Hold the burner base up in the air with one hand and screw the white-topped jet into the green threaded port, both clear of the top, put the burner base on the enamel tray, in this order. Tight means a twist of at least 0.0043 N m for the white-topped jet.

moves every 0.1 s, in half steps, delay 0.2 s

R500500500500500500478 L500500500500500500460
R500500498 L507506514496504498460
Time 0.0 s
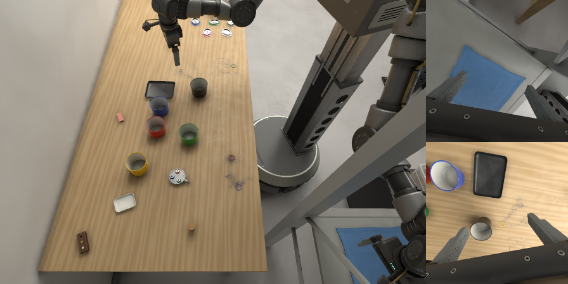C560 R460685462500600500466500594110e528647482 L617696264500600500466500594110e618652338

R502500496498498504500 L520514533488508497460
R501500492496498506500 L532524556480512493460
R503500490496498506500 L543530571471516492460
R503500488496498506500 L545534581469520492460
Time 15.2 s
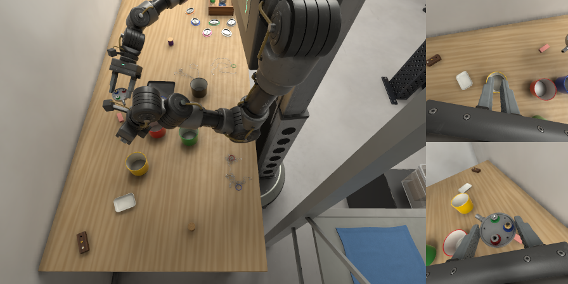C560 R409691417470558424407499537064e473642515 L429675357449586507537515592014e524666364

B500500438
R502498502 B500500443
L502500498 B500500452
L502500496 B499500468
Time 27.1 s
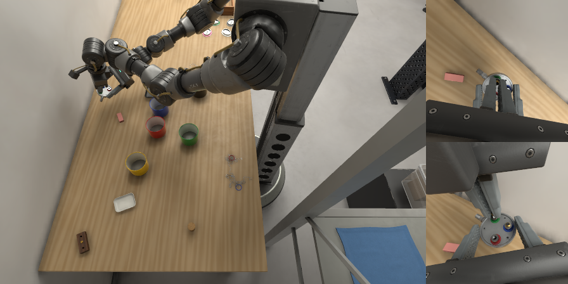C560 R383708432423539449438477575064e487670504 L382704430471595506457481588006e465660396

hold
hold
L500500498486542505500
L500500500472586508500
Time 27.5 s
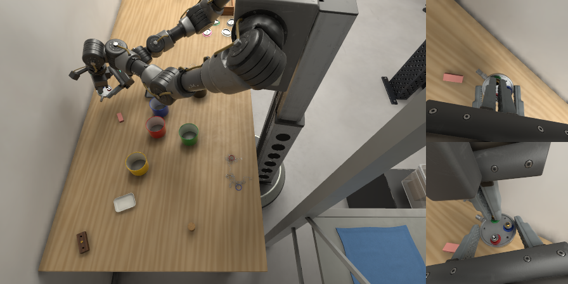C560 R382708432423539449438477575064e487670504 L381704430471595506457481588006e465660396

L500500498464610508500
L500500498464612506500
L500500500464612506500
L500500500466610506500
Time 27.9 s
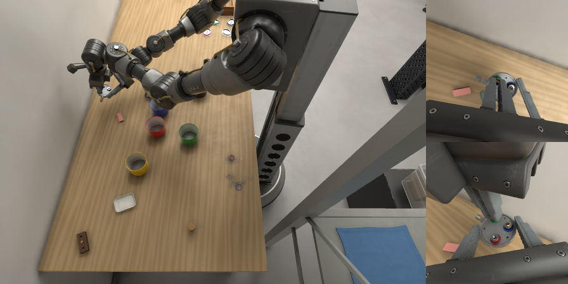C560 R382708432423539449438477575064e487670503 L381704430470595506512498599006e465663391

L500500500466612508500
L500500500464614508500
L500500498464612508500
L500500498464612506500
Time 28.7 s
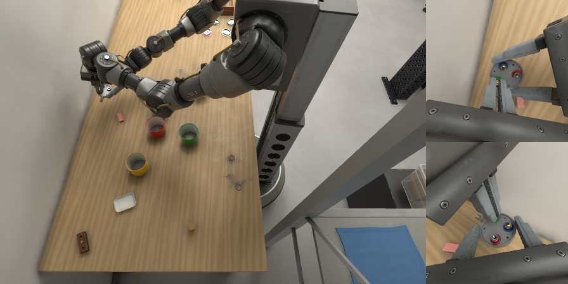C560 R382708432423539449439477575064e487670503 L381704430470595506594530485006e461662384

L500500500464610506500e477480491
L500500500464612508500
L500500500464612508500
L500498500466612506500
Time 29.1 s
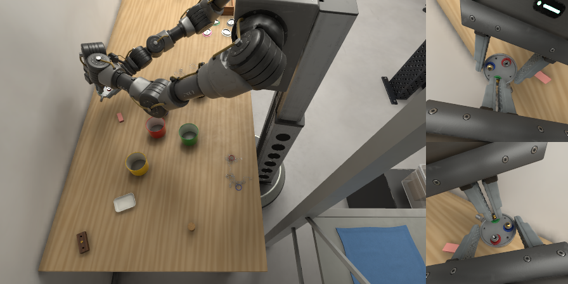C560 R383708432423539449439477575064e487670504 L381704430470595506554522419006e456658382

L500500500464612506500
L500500498466610506500
L500500498464610506500
L500500500464610506500e473460490
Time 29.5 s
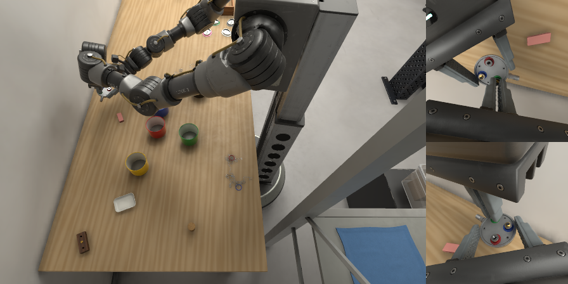C560 R382708432423539449439477575064e487670503 L381704430470595506480500402006e450650379

L500500500464612508500
L500500500466612508500
L500500498466610506500
L500500498466602506500e482470499
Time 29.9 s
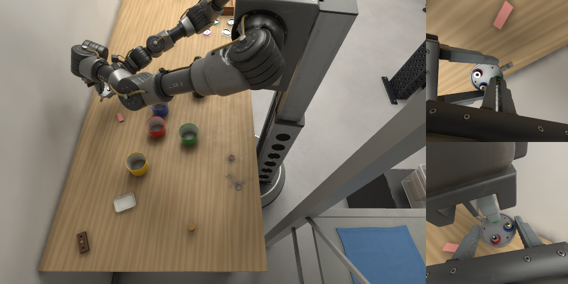C560 R382708433423539449438477575064e487670503 L381704430470595506419478446006e444643377

L500500498478566503500
L500500500490528503500
hold
hold
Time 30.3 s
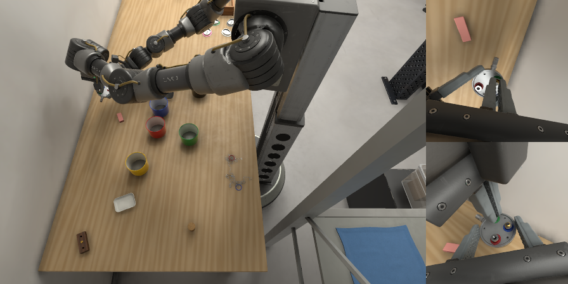C560 R383708432423539449438477575064e487671504 L381704430471595506405470504006e442639377

L500500498
hold
L500498498
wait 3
L500498500
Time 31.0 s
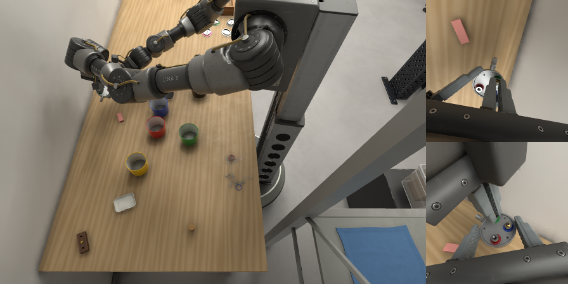C560 R382708432423539449438477575064e487670504 L381704430470595506405470505006e442639377

L500496500
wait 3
L502498498500500500510
L502498498500500500508
hold
R500498498
L500502500502500498500
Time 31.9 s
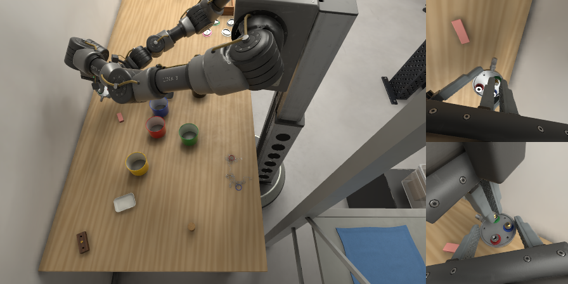C560 R383708433423539449438477575064e487671504 L381704429470595506405470505014e442639376

L498506500504502496500
L498506500512478493500
L500504502522436493500
L500502502528404492500
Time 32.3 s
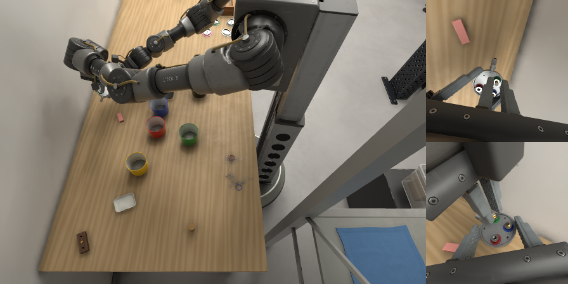C560 R383708433423539449438477575064e487671504 L381704429472596508404472503014e442638377

L500500500529392490500e520534507
L502500500531390490500
L502500500531388490500
L500500500532388492500
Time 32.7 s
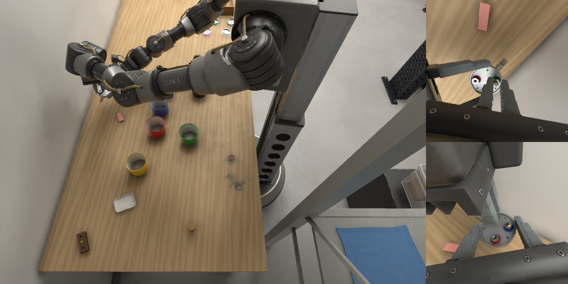C560 R383708433423539449438477575064e487670504 L381705430473596508422483440014e445644378

L500500500532388492500
L500500500532390492500e535544514
L500500500531390490500
L502500500531388490500
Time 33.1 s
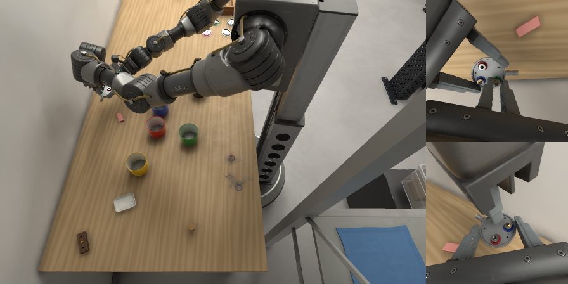C560 R383708432423539449438477575064e487670504 L381705430473596509486505401014e451652380

L502500500529388490500
L500500502530390492500
L500500500532390492500
L500500500532390492500
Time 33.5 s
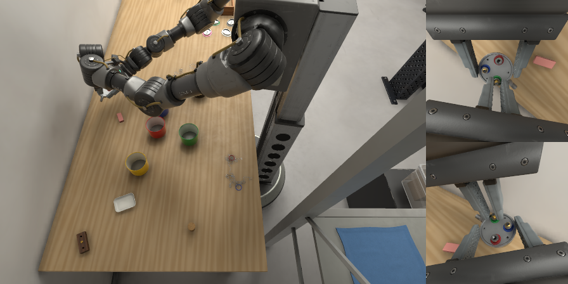C560 R383708432423539449438477575064e487670504 L381705430473596509567525430014e457658383

L500498500531390490500
L500498500529390490500
L502500500529390490500
L502500502530390492500
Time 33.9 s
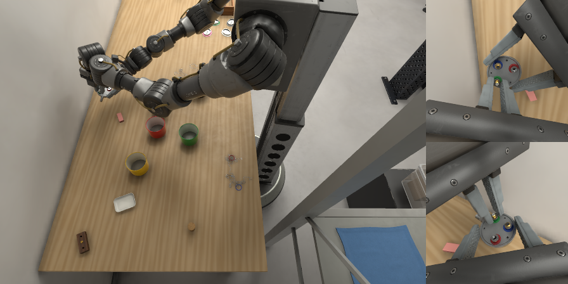C560 R383708432423539449438477575064e487670504 L381705429473596509596528492014e462662386

L500500500530390492500
L500500500531388490500
L500500500531390490500
L500500500531390490500
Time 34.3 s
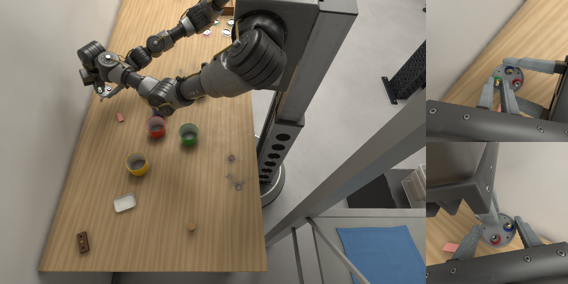C560 R383708432423539449438477575064e487670504 L381705430473596509567512573014e464663388

L500500500529390490500
L500500500529388490500
L500498500530390492500
L500498500524414495500
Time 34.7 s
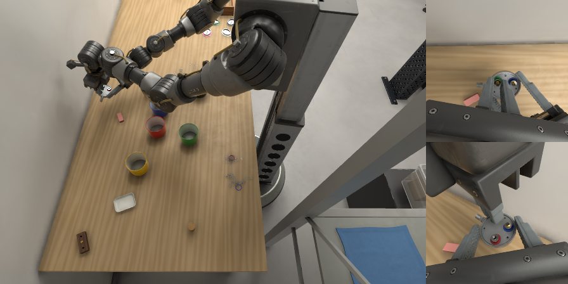C560 R383708432423539449438477575064e487670504 L381705430473596509506493600014e465662393

L500498500512454497500
hold
hold
L502500498500500500497
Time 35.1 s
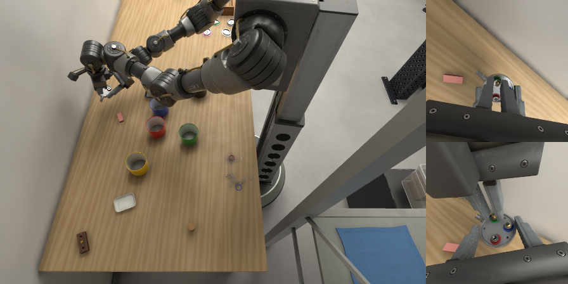C560 R383708433423539449438477575064e487670504 L381705430472596508457480588014e465660395

hold
hold
L500500500500502500497
hold
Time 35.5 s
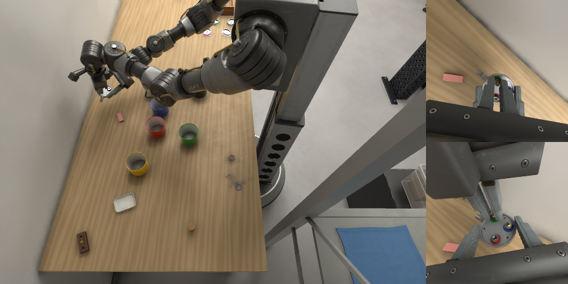C560 R383708432423539449438477575064e487670504 L381705429472596508457480588011e465661395

L500500500500500500497
hold
hold
L500500500494524502507
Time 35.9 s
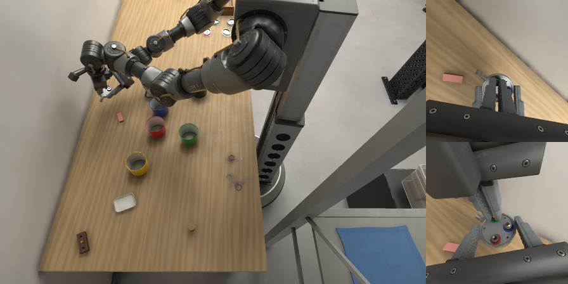C560 R383708432423539449438477575064e487670504 L381705430472596509458480588006e465661395

L500500500482564505500
L500500498472596508500
L500500498469610510500
L500500498469612510500
